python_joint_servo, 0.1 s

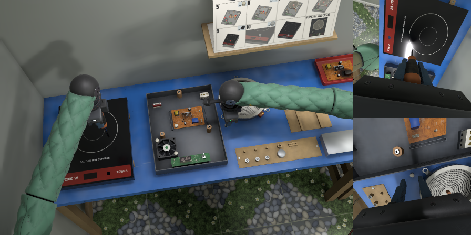R joints 60 27 -77 98 -117 91 -15, 735 0 60, 1 0 -100, 99 -12 1, 32. L joints 60 62 -56 100 77 -99 116, 771 467 247, 0 0 -100, 99 -12 0, 29. Torso joints 768. Base. Camera 105 317 1415, 46 -8 -89, -26 -96 -5
right.servo_j([1.048, 0.466, -1.352, 1.715, -2.046, 1.595, -0.263])
right.gripper.move(0.032)
left.servo_j([1.050, 1.078, -0.984, 1.743, 1.348, -1.721, 2.022])
left.gripper.move(0.029)
torso.move(0.768)
base.move(0.000, 0.000, 0.000)

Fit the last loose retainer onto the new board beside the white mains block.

right.servo_j([1.044, 0.466, -1.356, 1.709, -2.049, 1.592, -0.265])
left.servo_j([1.049, 1.078, -0.984, 1.742, 1.348, -1.720, 2.021])
left.gripper.move(0.000)
